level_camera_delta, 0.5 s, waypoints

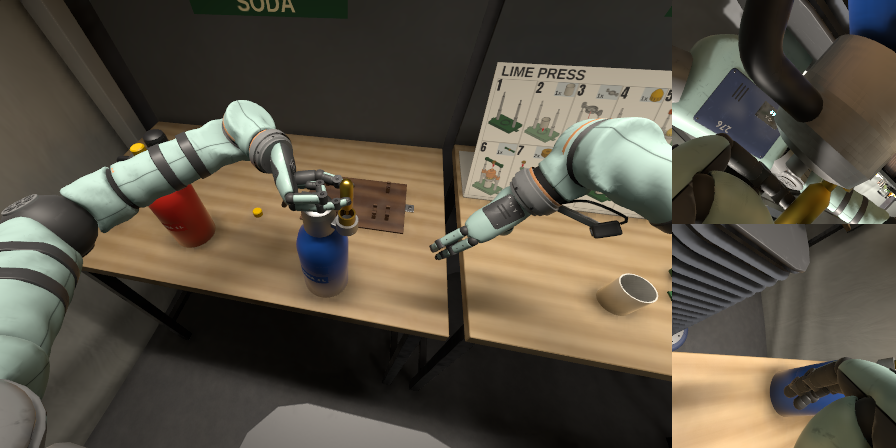R 198 388 264, -3 95 32, -93 9 -37, 81, tips 13 -10 103, 18 89 104, 3 89 105. L 2 273 266, 98 0 -20, 20 -1 98, 6, tips 13 -26 104, 13 -51 106, 6 -38 53. Base. Head 12 43. Camera 558, -3 78 62, 100 3 0

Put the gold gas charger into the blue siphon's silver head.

R500500500500500500500t500500500m500500500 L501526501500500500494t501489497i502512496m500500500 B500500500 E499500
